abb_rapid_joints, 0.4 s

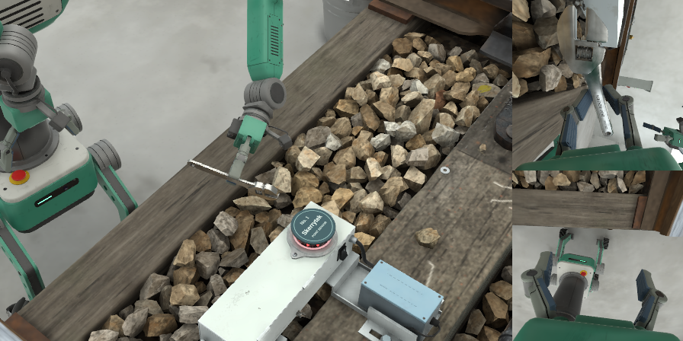R joints 150 -1 35 115 -25 -42 51, 392 -82 339, 0 0 -100, 0 -100 0, 116. L joints 65 60 73 94 29 -28 -38, 523 255 121, 47 -85 -25, 38 -6 92, 22. Torso joints 34. Camera 1327 -398 1290, -50 45 -74, 67 75 0
T_ROB_R: MoveAbsJ [150.3,-0.8,35.3,115.4,-24.5,-41.9,50.6], vmax, fine, tool0;
T_ROB_R: g_MoveTo 116.0;
T_ROB_L: MoveAbsJ [64.7,60.3,73.5,94.0,28.7,-27.7,-38.2], vmax, fine, tool0;
T_ROB_L: g_MoveTo 21.6;
Set_torso [33.7];

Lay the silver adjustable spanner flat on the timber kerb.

T_ROB_L: MoveAbsJ [65.5,66.3,76.8,110.1,35.8,-3.2,-35.0], vmax, fine, tool0;
T_ROB_L: g_MoveTo 0.0;
